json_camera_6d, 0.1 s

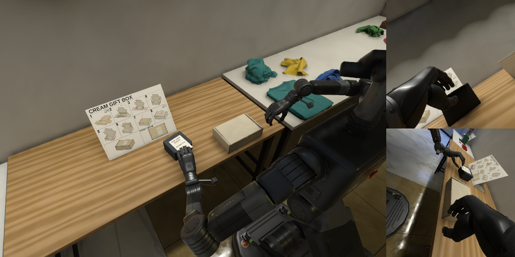R 443 -33 1133, 5 69 72, -98 19 -12, 36, tips 15 21 124, 21 72 125, 4 73 126, -12 73 121, -28 75 109. L -29 124 1088, -19 -34 92, 14 92 36, 23, tips 15 -28 125, 21 -66 125, 4 -66 125, -13 -66 122, -27 -68 109. Base. Camera 943, -4 -69 -72
{"right": {"position": [0.443, -0.033, 1.133], "rotation": [0.215, 0.696, -0.685, -0.975, 0.188, -0.116], "gripper": 0.036, "thumb": [0.015, 0.021, 0.124], "index": [0.021, 0.072, 0.125], "middle": [0.004, 0.073, 0.126], "ring": [-0.012, 0.073, 0.121], "little": [-0.028, 0.075, 0.109]}, "left": {"position": [-0.029, 0.124, 1.088], "rotation": [0.971, -0.202, 0.127, 0.143, 0.920, 0.364], "gripper": 0.023, "thumb": [0.015, -0.028, 0.125], "index": [0.021, -0.066, 0.125], "middle": [0.004, -0.066, 0.125], "ring": [-0.013, -0.066, 0.122], "little": [-0.027, -0.068, 0.109]}, "base": [0.000, 0.000, 0.000]}

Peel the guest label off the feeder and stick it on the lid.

{"right": {"position": [0.443, -0.033, 1.132], "rotation": [0.216, 0.696, -0.685, -0.975, 0.188, -0.116], "gripper": 0.036, "thumb": [0.015, 0.021, 0.124], "index": [0.021, 0.072, 0.125], "middle": [0.004, 0.073, 0.125], "ring": [-0.012, 0.073, 0.121], "little": [-0.028, 0.074, 0.109]}, "left": {"position": [-0.034, 0.113, 1.098], "rotation": [0.971, -0.201, 0.128, 0.143, 0.920, 0.364], "gripper": 0.023, "thumb": [0.015, -0.028, 0.125], "index": [0.021, -0.065, 0.126], "middle": [0.004, -0.065, 0.125], "ring": [-0.013, -0.066, 0.122], "little": [-0.027, -0.068, 0.109]}, "base": [0.000, 0.000, 0.000]}
